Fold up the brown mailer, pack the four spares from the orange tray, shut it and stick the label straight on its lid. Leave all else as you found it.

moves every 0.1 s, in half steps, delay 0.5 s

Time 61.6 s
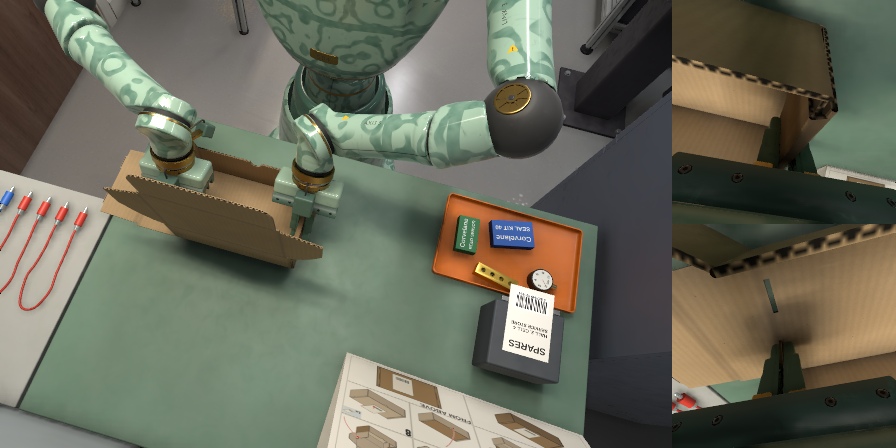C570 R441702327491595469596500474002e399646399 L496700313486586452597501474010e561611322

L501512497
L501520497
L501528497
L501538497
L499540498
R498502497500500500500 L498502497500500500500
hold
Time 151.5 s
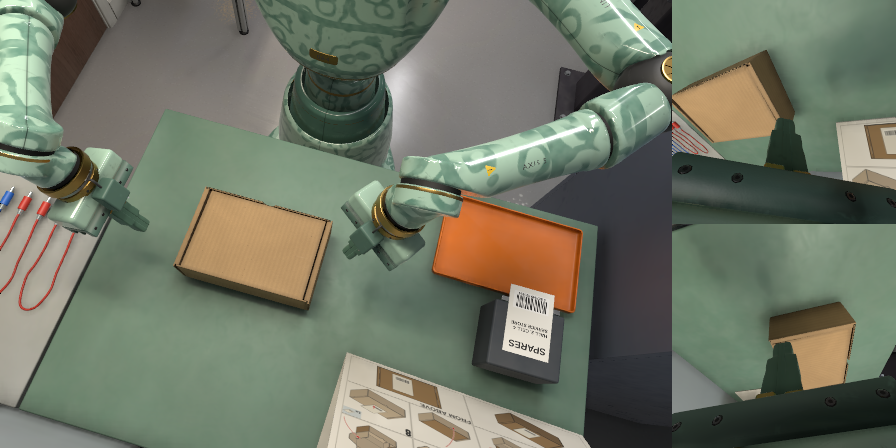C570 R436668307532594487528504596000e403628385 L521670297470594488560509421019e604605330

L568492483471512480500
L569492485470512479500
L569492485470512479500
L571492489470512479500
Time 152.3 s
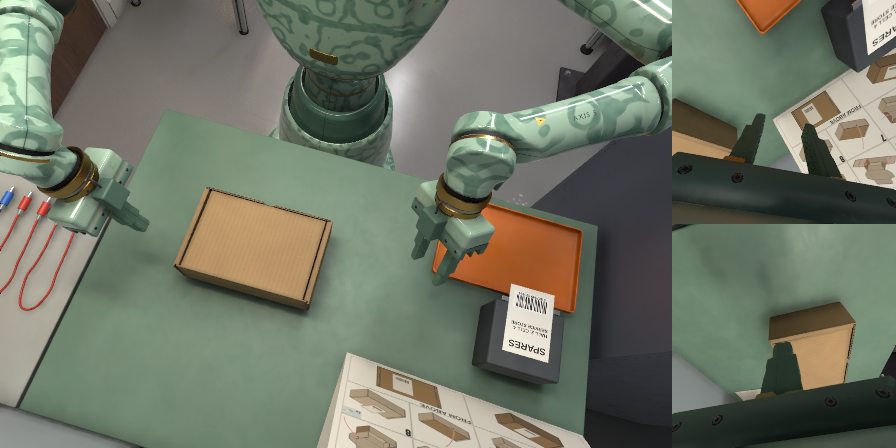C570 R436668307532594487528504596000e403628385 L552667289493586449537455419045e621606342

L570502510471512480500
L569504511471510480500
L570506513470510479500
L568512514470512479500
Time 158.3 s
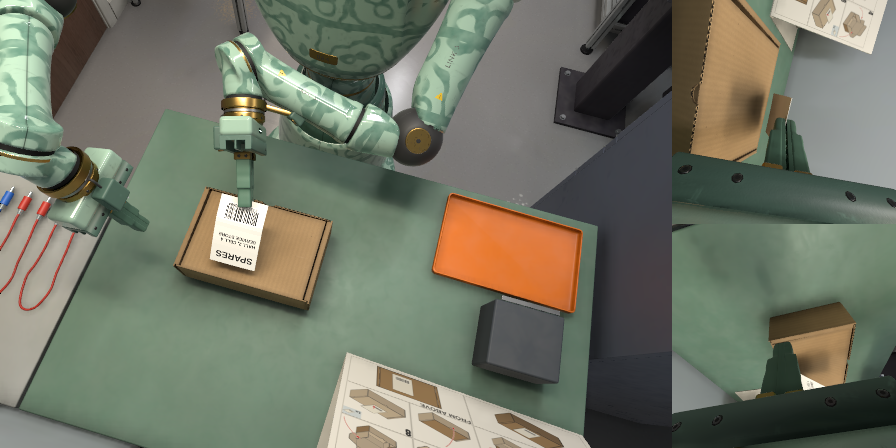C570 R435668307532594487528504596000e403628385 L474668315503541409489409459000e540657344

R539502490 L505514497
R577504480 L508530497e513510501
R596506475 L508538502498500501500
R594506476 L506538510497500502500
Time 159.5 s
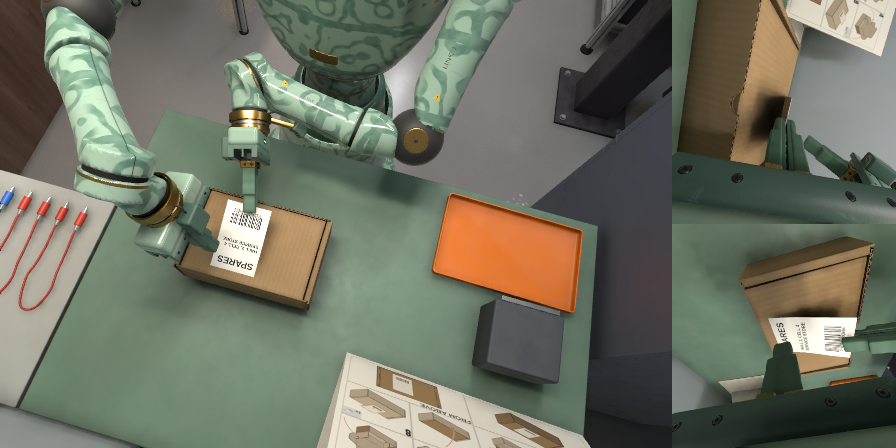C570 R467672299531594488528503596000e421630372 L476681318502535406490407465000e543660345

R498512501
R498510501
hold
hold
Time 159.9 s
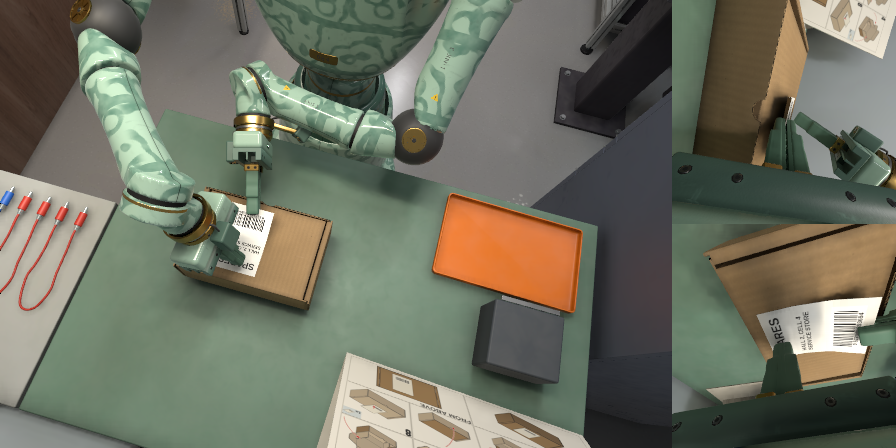C570 R471682298532594488528503596000e426635372 L477684318502533405491406467000e544661346

R500508500
hold
hold
L498496501500500500514
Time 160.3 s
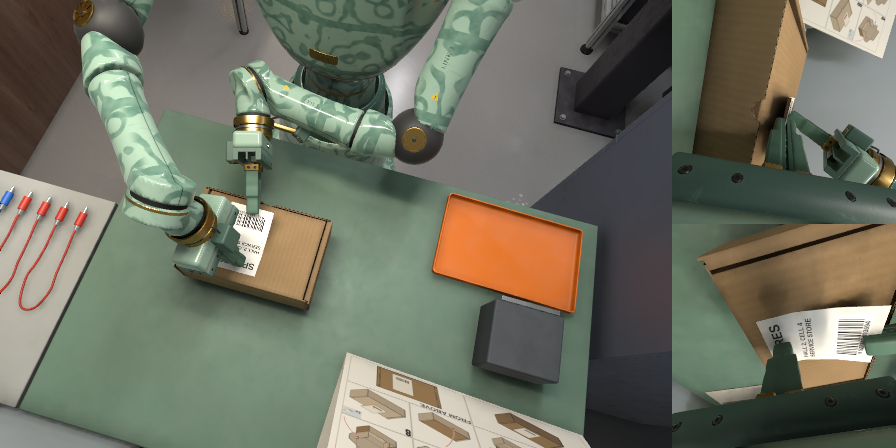C570 R471684298532594487528504596000e426636372 L477684319502532405491406467000e543661346

L498496501501500502512
L499496503
L506496506
L523484528
L544472548500500500540e540564553
L573472530503500498540e565564551
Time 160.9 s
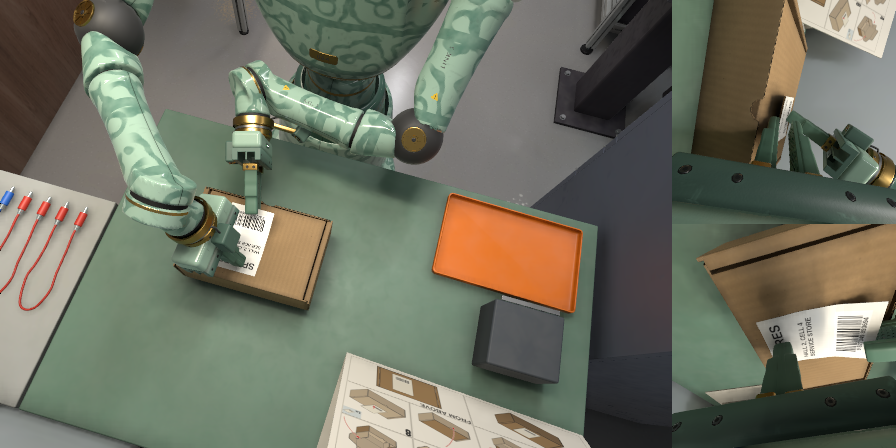C570 R471684298532594487528504596000e426636372 L477683319502533405491406467013e543661346

R500504504 L593478498508498497540e586546531
R505492516 L602482478516498495514e592532522
R509480530 L604482474520498494500e588528527
R512486542 L604482477522498493500e579524535
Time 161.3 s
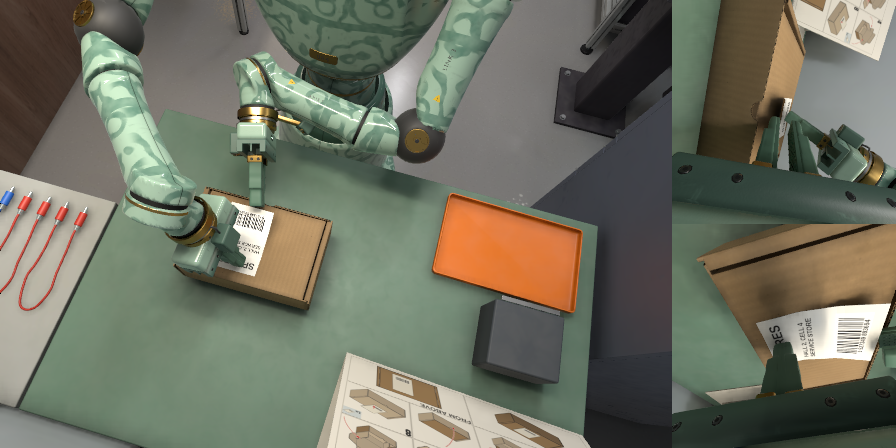C570 R471684298532594487528504596000e426636372 L481680325501534406491406467015e548668351

R511504547 L604482477522500491500e570524543
R509518532 L605482476522500491500e560522547
R503520512 L605484476524498492500e552514541
R501512502 L605484476524498492500
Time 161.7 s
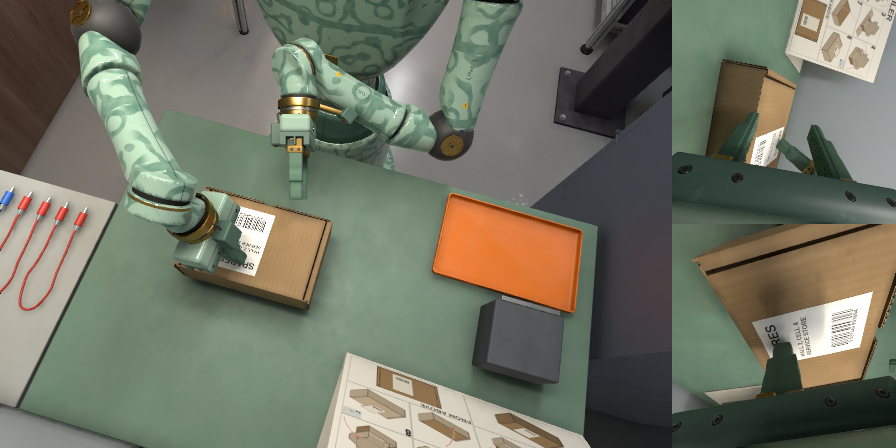C570 R472682300531594487528504596000e423636373 L501676322502544410488411456060e566676357

R502506503 L597484477521498492500
R505492516 L560490486513500494500
R508482531 L523496495
R509486541
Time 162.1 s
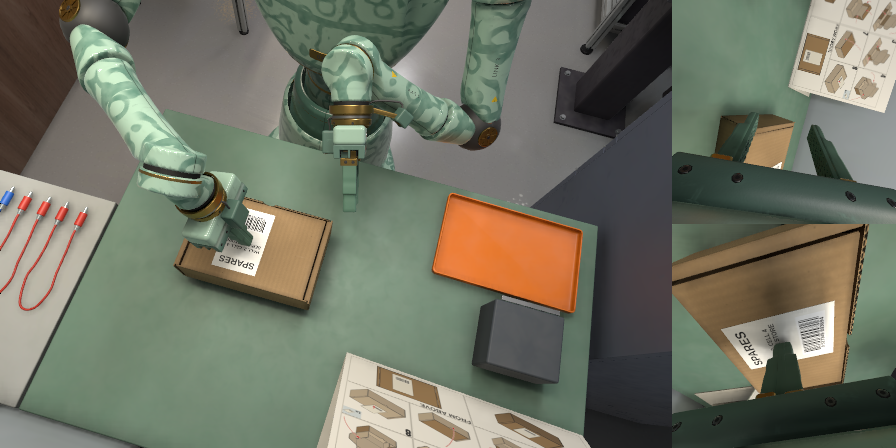C570 R474684307532594487528504596000e419639377 L523673317505560420483421440060e580680366

R512502545
R509516530
R505520511
R501514502500498500500
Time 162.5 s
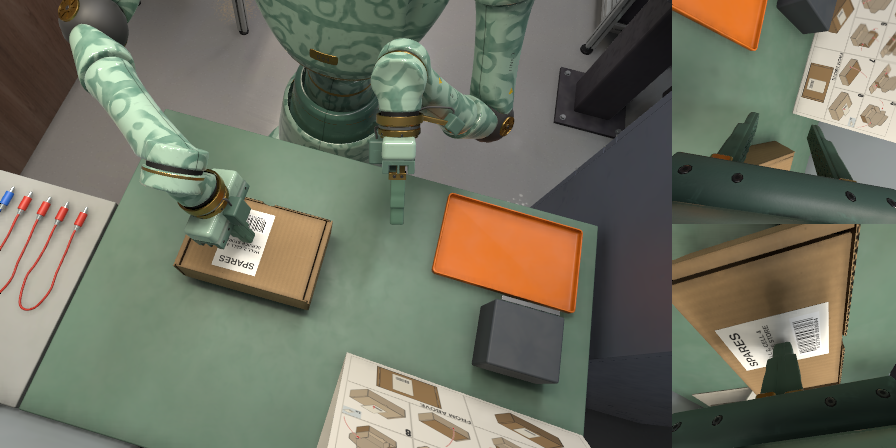C570 R475683310531594487528504596000e417638378 L536671314507568427481429433060e585680369

hold
hold
hold
hold
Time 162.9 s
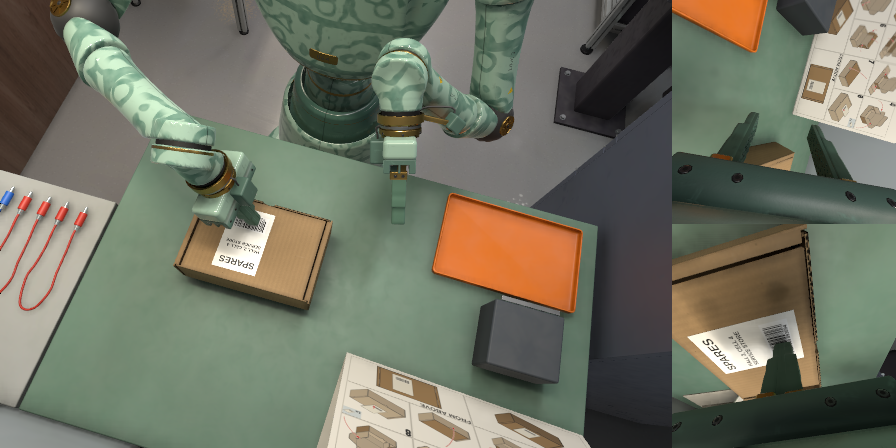C570 R476685316532594487528504596000e414640380 L536671314507567426481429433060e585680369

R494466502
R484428501500500500540
R458414501500500500540
R434430504502500499540
R417448503500500500520
R408460504
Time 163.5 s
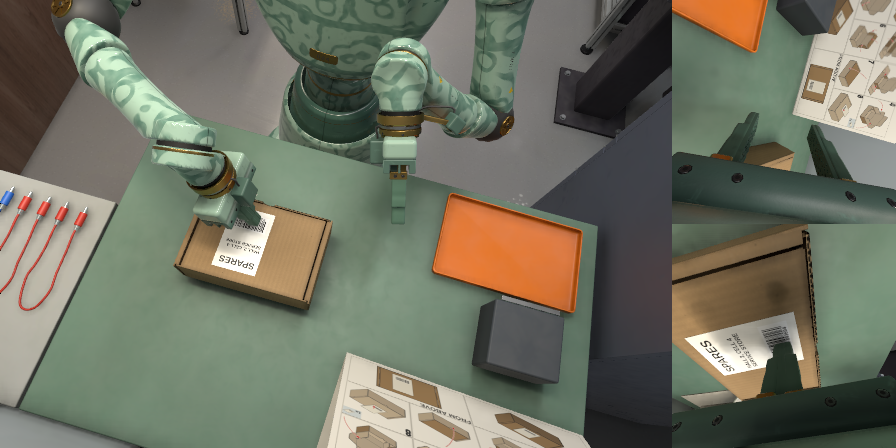C570 R476684316531594487527504596000e414639380 L537671314507567426481429433060e585681369

R406464505
R403466504
R403468504
R411468504
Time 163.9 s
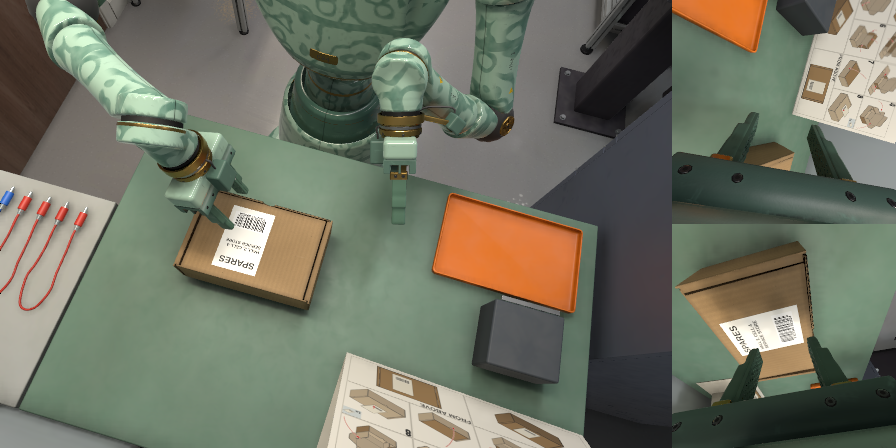C570 R466669317532594487528504596060e405630383 L537671314507567426481429433060e585680369

R444478502
R482492502
R500500500
hold
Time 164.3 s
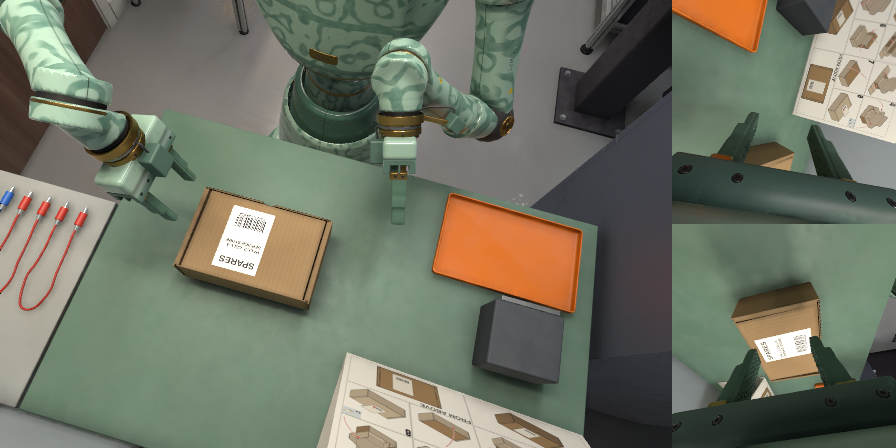C570 R445661317532594487527504596060e397625390 L536671314507567426481429433060e585680369

hold
hold
hold
hold
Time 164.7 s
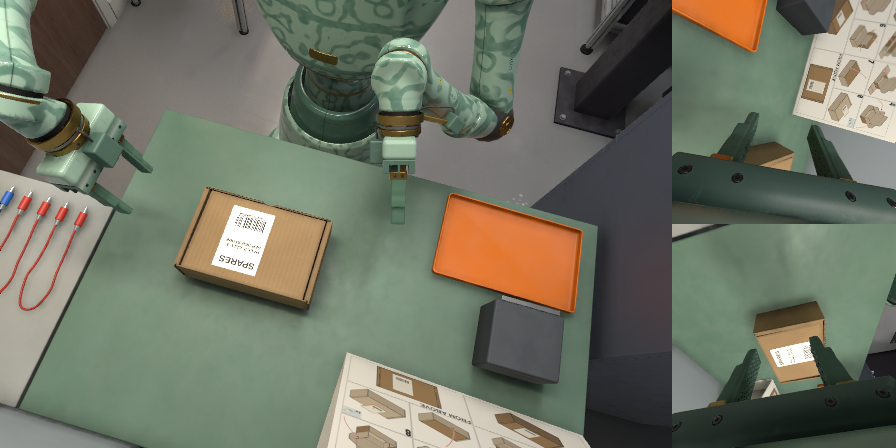C570 R436658318532594487527504596060e395623392 L537671314507567426481429433060e585680369

hold
hold
hold
hold
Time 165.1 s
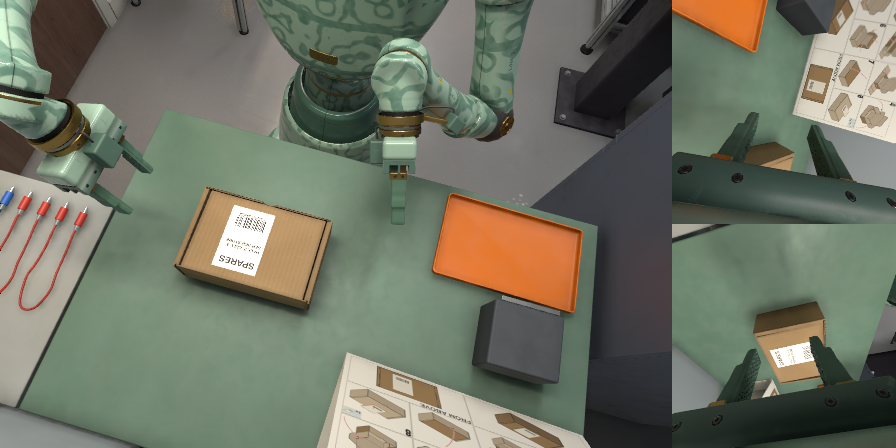C570 R436658318531594487527504596060e395623392 L536671314507567426481429433060e585680369

hold
hold
hold
hold
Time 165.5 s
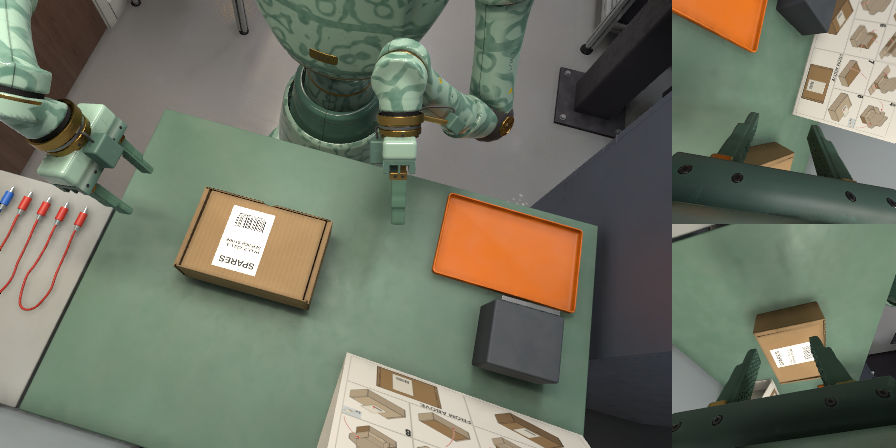C570 R436658318531594487527504596060e395623392 L536671314507567426481429433060e585680369

done
